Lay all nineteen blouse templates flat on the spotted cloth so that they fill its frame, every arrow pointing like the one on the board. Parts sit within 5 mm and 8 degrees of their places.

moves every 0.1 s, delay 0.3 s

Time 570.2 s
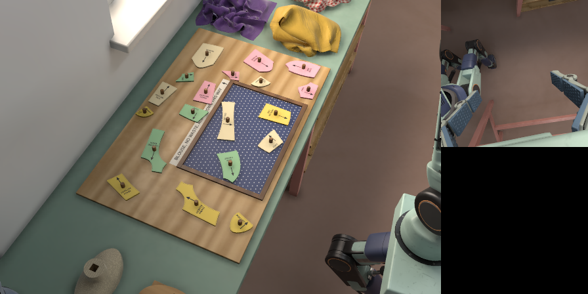C553 R667740488500600500534500594138e614652421

hold
B502498500
B506494499
B511488497
B517483495
B522478494
B527473493
B530469492
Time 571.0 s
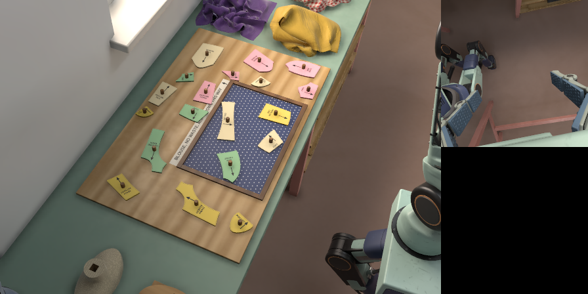C553 R666740494500600500535500594138e612652426

B532466492
B533465492
B535464491
B534465491
B532467492
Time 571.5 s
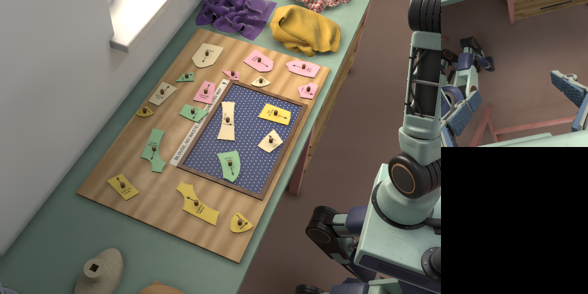C553 R660740514500600500538500593138e604652449

B530470492
B527472493
B523476494
B518481495
B513487496
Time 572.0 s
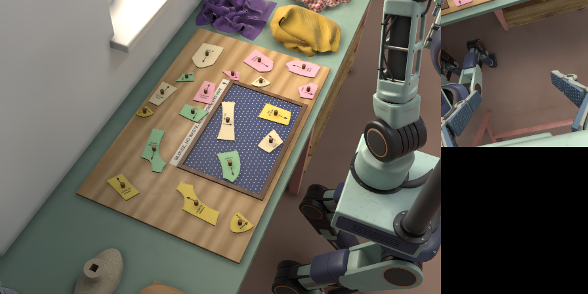C553 R654740537500600500541500591138e596652473

B507493498
hold
hold
R496502500500501500460
R489506500500504500460
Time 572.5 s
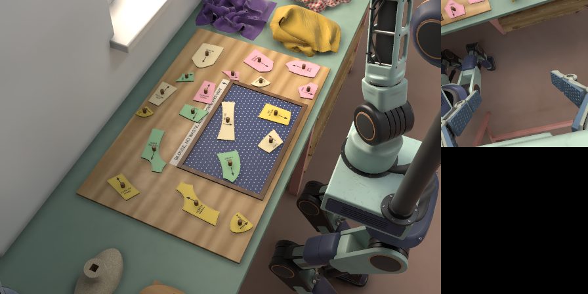C553 R652740544500600500542500591138e593652481

R473511500500509500460
R458516499500515500460
R444522499500519500460e480497482
R436527499500522500460e475499484
R432532499500524500460e471502489
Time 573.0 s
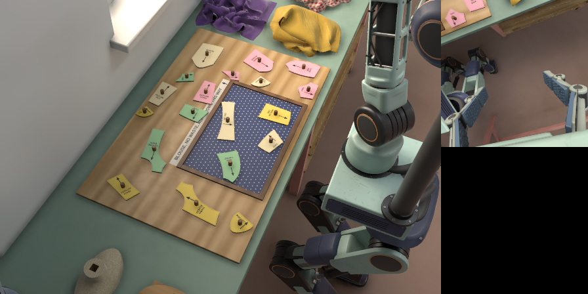C553 R641744544500600500554500584102e590651477

R432535499500524500460e467506494
R431536499500524501469e463511497
R432535499500524501500e460515499
R433535499500524501500e458518499
R432535500501523501500e457522499
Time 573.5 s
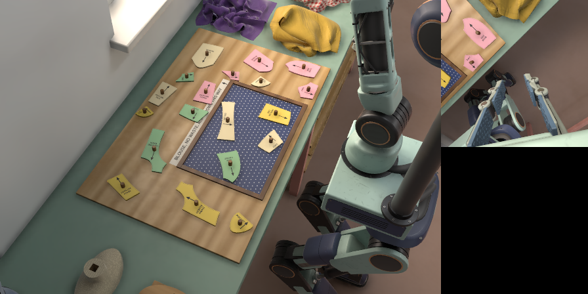C553 R604762544501600500585499553030e572653472

R432533500501524501500
R431530499500524501500
R431524500500524501500
R432519500501523501500e464528488
R440513499501521501500e470526487
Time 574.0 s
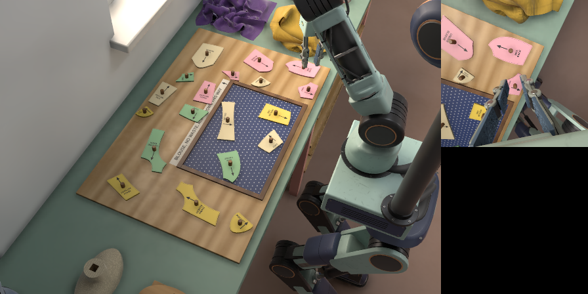C553 R567781543501600500599499510028e548666470

R449509500500517502500e478521490
R467506501500511502500
R484505501500506501500
hold
hold
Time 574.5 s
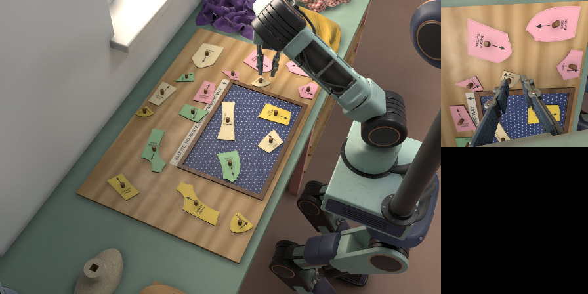C553 R538788543501600500597499476028e533679465

R500499500
hold
R500500500
hold
R501500501
hold
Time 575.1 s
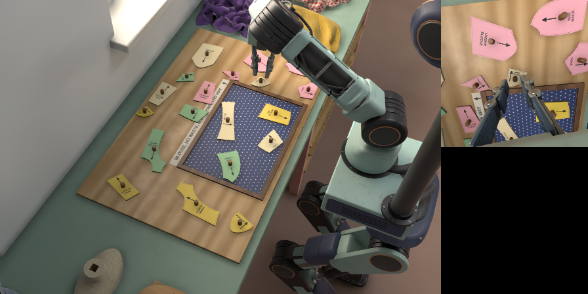C553 R536789543500600500597500474028e533679465

R500500501
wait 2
R500512498
R500522496
R500518497
R500508500
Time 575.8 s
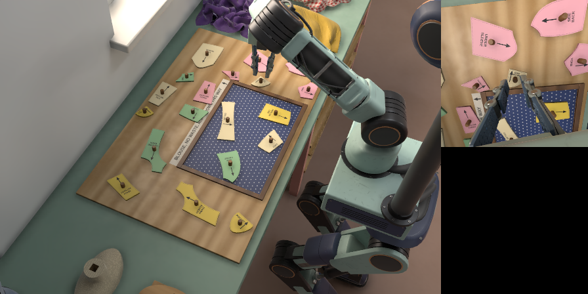C553 R536789543500600500597500474028e532680465

hold
hold
hold
hold
hold
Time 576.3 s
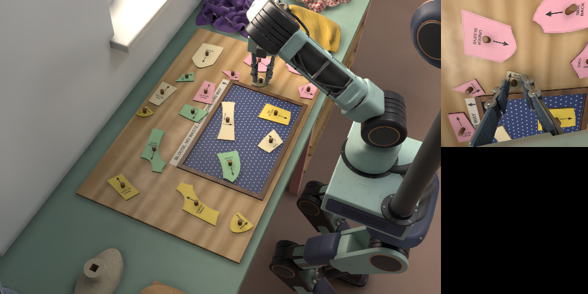C553 R537796542500600500597500474028e531682467

hold
R500500499
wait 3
R500500500499500500472
hold
R500500500500500500500
R499500500
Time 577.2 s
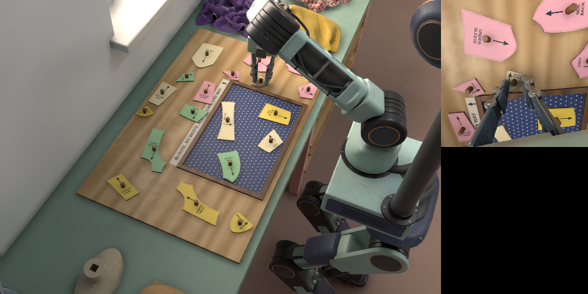C553 R536796542500600500597500474027e531682467

hold
hold
R499495497500498500500
R496485493500495500500
R487479481500487500500
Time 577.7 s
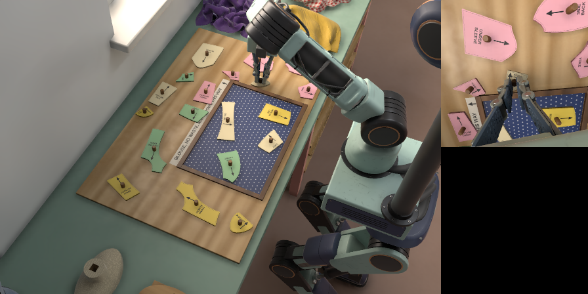C553 R536796542500600500597500474011e531682467

R476481464500476500500e509481465
R469488452500468500500e510481459
R465495446500464500500
R463500445500463500500
R462501444500462500500
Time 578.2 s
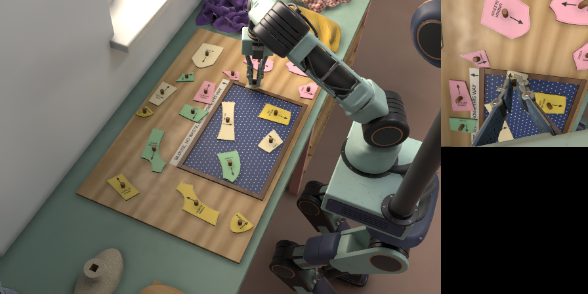C553 R527787528500600500600500508011e536673452

R462500444499461500500e512491472
R462500444499462500500
R462500444499462500500
R462500444499461500500
R461501444499462500500e504501482
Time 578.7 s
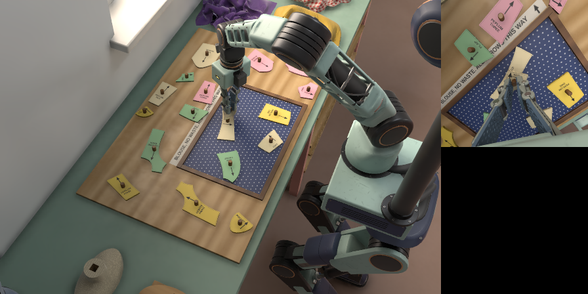C553 R506787497500600501569500572011e543666435

R463505446500463500500e499506483
R469508453500468501500e496507488
R477509466499477501500e495506493
R487509481499487501500
R495508494
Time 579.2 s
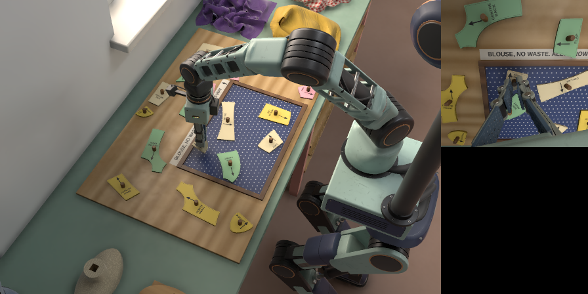C553 R486789468500600501506499600011e544668426

R499505499
R500503501499500500500
hold
hold
hold
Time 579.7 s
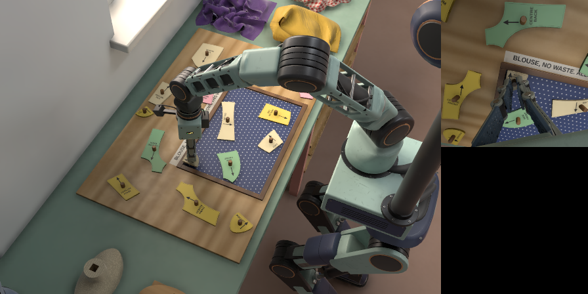C553 R482793463499600500494500600011e542670425

R502502498
R503504496501500500500
R502506497
R501507499
R499505499
R498502499
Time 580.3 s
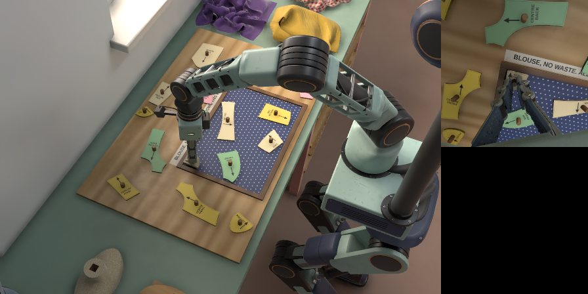C553 R483794462500600500494500600011e542670425

hold
hold
R500500500500500500517
hold
hold
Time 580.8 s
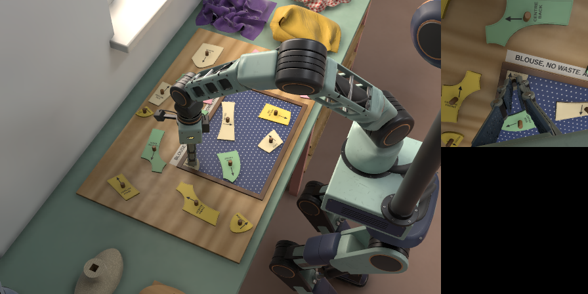C553 R483796461500600500494500600011e541671425

hold
R500498500
R500490500
R500482500
R501481498500501500500
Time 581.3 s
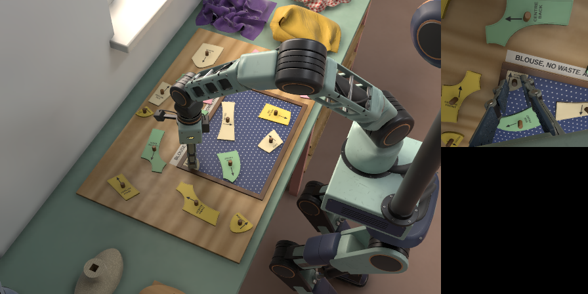C553 R483796461500600500494500600028e541671425

R503485495500503500500
R509492487500509500500
R516497476500516500500e516494481
R524500463500525500500e523494472
R531500453500532500500
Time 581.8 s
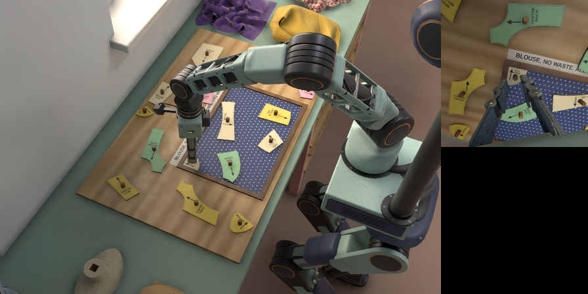C553 R484788460499600500498500600028e547666423

R535500447500536499500
R537500445500538499500
R536500445500538499500e541497469
R536500447499537500500e541500470
R530503455499531500500
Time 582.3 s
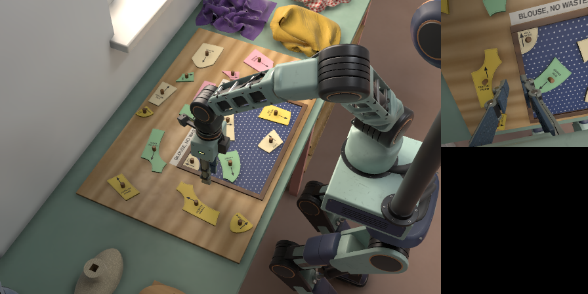C553 R499787436500600501550500586028e564662407

R523506465499524499500
R514509479499515499500
R507509490500507499500
R503506496
hold
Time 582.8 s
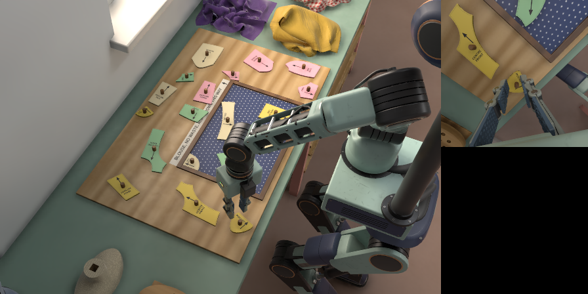C553 R515789412500600500589500545028e581663395

R500500500499500500500
R500500500
R500502500
R499507500
R499512500
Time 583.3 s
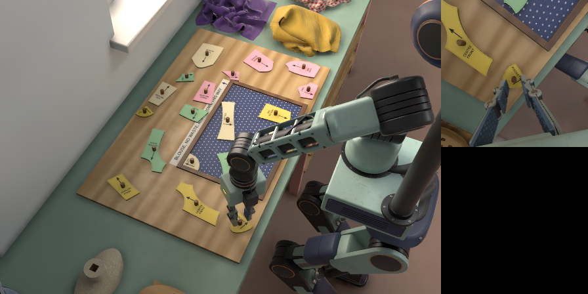C553 R516791411500600500591500542028e580664394

R500511500
R501506500
R500502501
hold
hold
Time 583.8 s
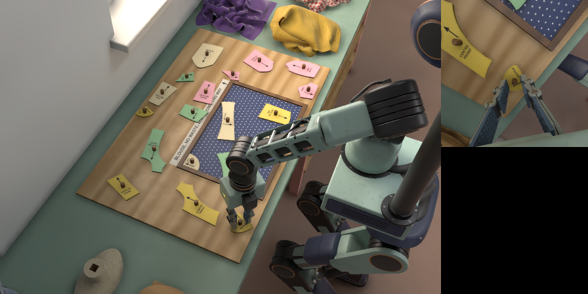C553 R516795411501600500591499542028e577665392

hold
R500500500500500500472
hold
hold
hold
hold
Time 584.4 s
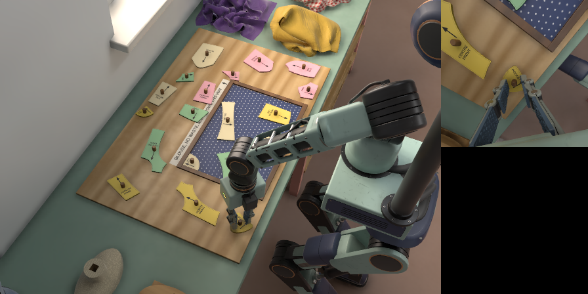C553 R516796411501600500591500542020e577665393

hold
R499495502500498500500
R498485505500496500500
R495480516500487500500
R490482531500475500500e492487523
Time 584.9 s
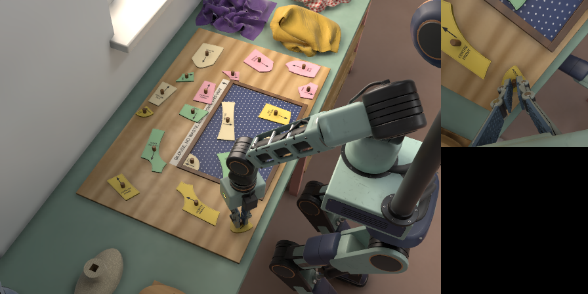C553 R516795411500600500590500543011e577665393

R484488545500464500500e480489530
R480495556500455500500e470491536
R478499562501449500500e466495539
R478500565501447500500e466498540
R478500565501448500500e468501540
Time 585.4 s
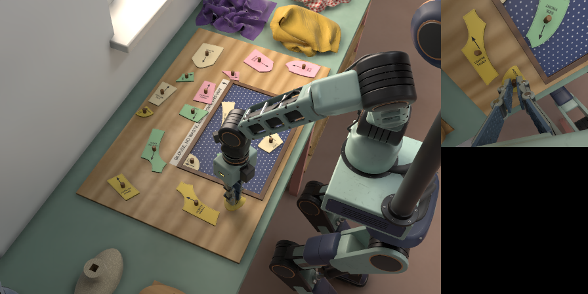C553 R509787430500600499556500583011e570659408

R478500565500448501500e471504540
R479502562500450501500
R481505559501453501500
R485509547501462501500
R489511532501474501500
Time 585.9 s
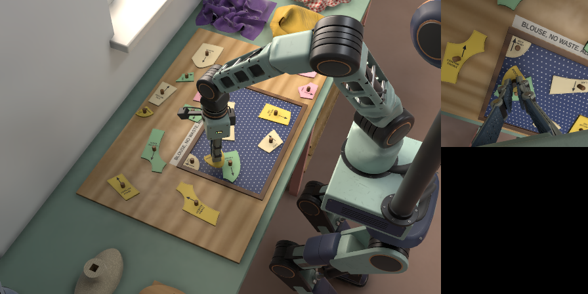C553 R497787465500600499462501592011e553660430

R494511517501486500500
R498508506
R500505501
R501502499500500501500
R500501499
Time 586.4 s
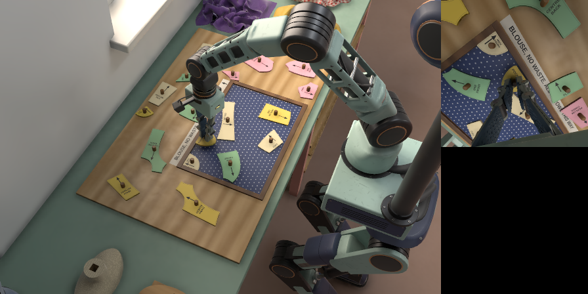C553 R492793481500600500427500568011e545664441

hold
hold
R500504500
R500507500
R499506501
hold
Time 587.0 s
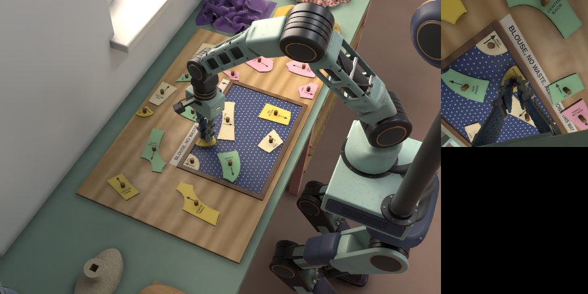C553 R492793481500600500427500568011e544665442

R499500501
hold
hold
R500500500500500500517
hold
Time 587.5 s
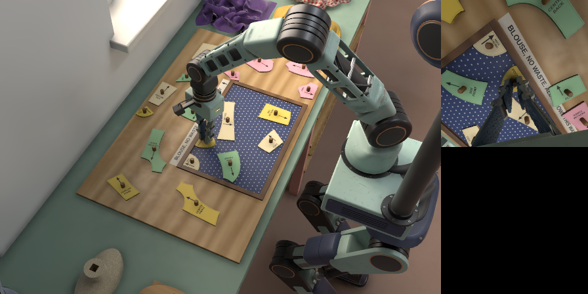C553 R492795481500600500427500568011e543666442

hold
hold
R500499500
R500490500
R500482500e509493495
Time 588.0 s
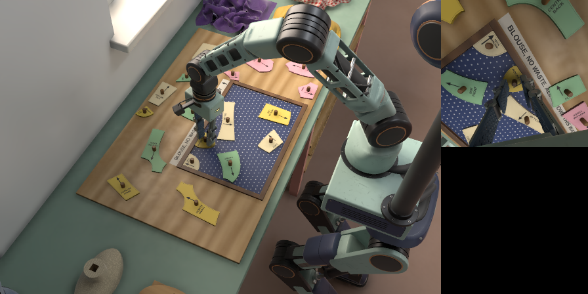C553 R492795481500600500427500568028e543666442

R502481498e509492494
R503485495500501500500
R512492486500504500500
R520498476500507500500
R529500465500510499500
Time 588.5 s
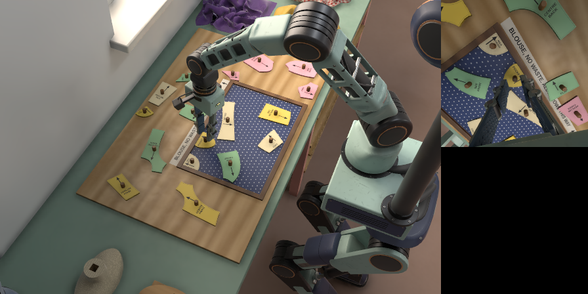C553 R493788480499600500427499568028e548662440

R534501461500512499500
R530503466500510500500
R521506475500507500500
R510509487
R504510496499501499500e494504495
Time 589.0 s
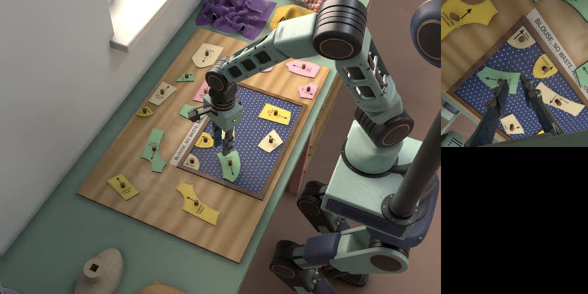C553 R507788463499600501440499580028e561654433

R502507500
hold
hold
hold
R499506500
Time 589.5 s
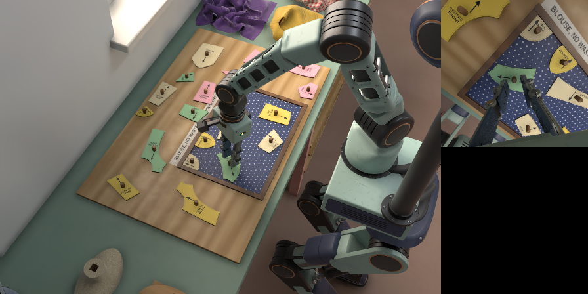C553 R510791459500600500443500582028e561655431

R499511500
R499510500
R500506500
hold
hold
R500500500
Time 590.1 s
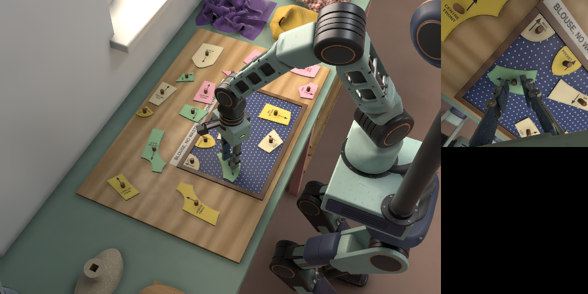C553 R510795459500600500443500582028e557657431

hold
R500500500500500500472
hold
hold
hold
hold
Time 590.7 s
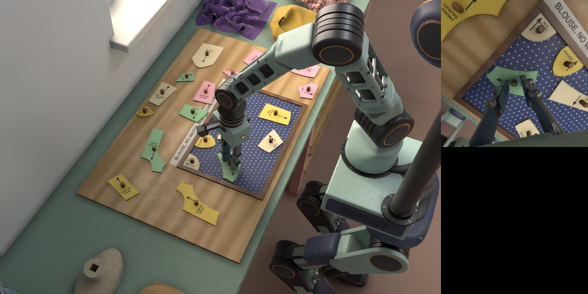C553 R510795459500600500443500582023e557657431

hold
R500498500500501500500
R500490500500504500500
R499481501500510500500
R498480502500524500500
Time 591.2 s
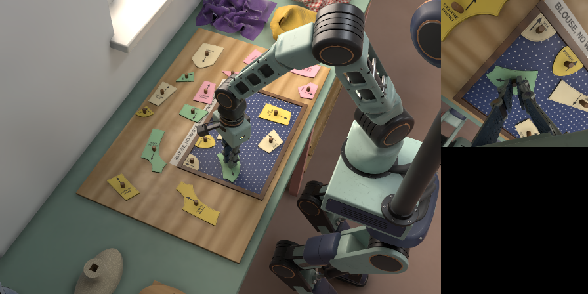C553 R510795459500600500443500582011e558657431

R497485503500539500500
R496492504500548500500e498505484
R496497505500553499500e492509480
R496500505500554500500e490511480
R496501506500555500500e490512480
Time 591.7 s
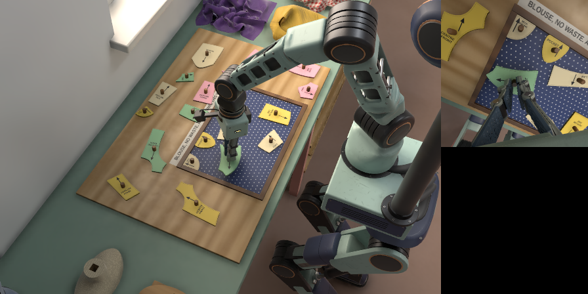C553 R509787460500600500485500599011e562655427

R496500506500555500500e489513480
R496501505500554500500e488515479
R496504505501553500500
R496507506501551500500
R497510504500538500500
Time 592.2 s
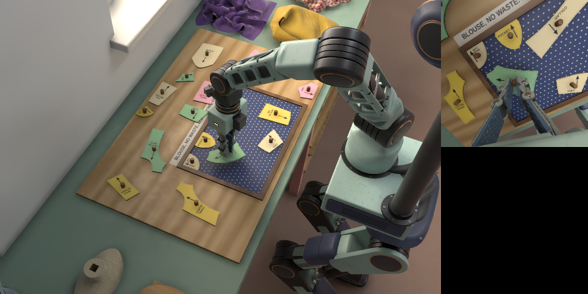C553 R507787464500600500577500563011e556662416

R499512503500524501500
R500510501500512501500
R500506500
R500503500
R500502500
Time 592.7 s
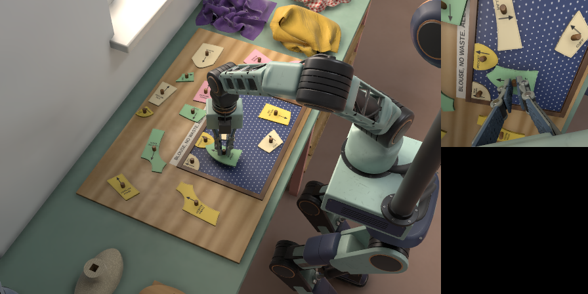C553 R506792466500600500600500497011e549670411

hold
hold
hold
R500501501500501499500
R500502501
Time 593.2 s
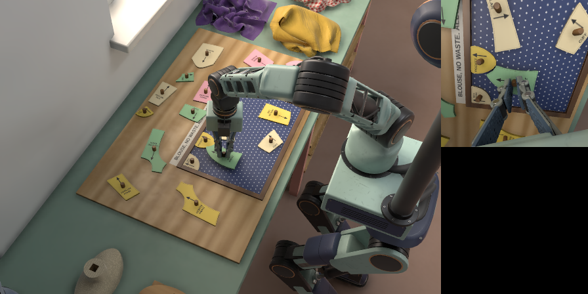C553 R505793466500600500600500496011e549670411

R500504500
R500505500e497504498
R500505501
R500502501
R500500501
hold
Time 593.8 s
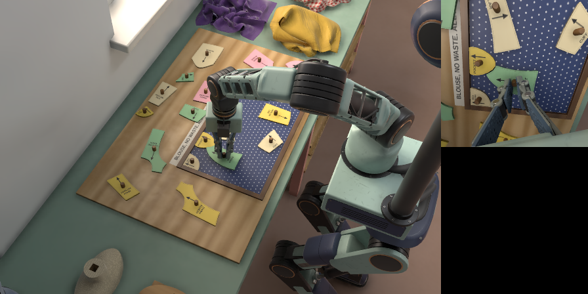C553 R506795466501600500600499495011e547672410

hold
R500500500500500500517
hold
hold
hold
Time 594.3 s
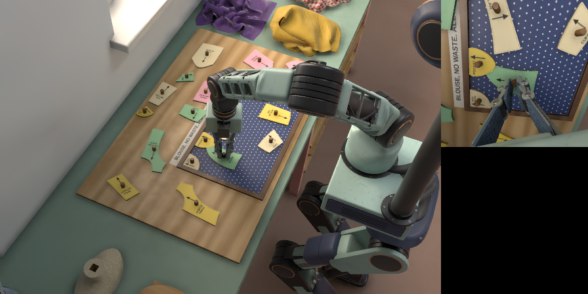C553 R506796466501600500600499495011e547672411

R500499500
R500490501
R499482503
R496481510500501500500
R492486521500502500500
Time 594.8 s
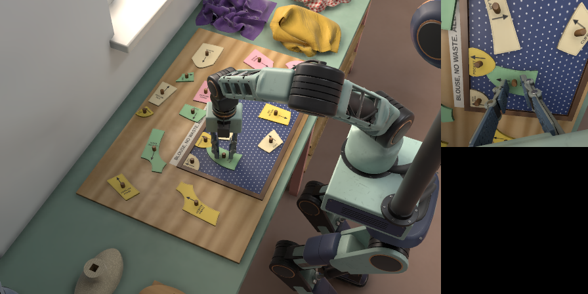C553 R506794466501600500600499495028e548671411

R487492536500503500500
R482498548500504500500e469515526
R479501556500504500500e464521533
R477500561500504500500e466522540
R476500564500505500500e468524545
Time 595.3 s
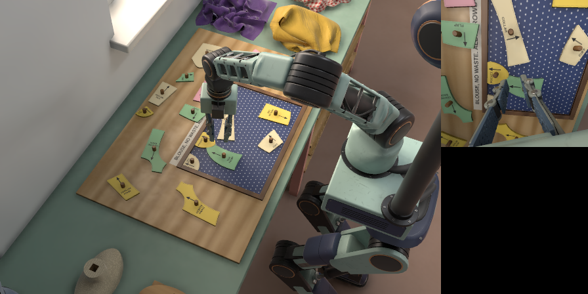C553 R500787482501600500600499491028e541673419

R476500565500505501500e472526548
R476500564501505501500
R476500564501505501500
R476500562501505501500
R477501560501505501500
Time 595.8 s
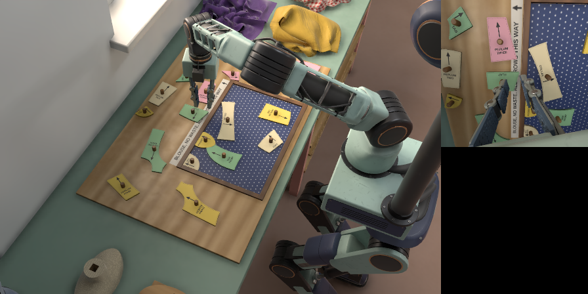C553 R487787516501600499598498482028e525687444

R480503549500504502500
R485505537500503502500
R490508523
R494509511
R497506504
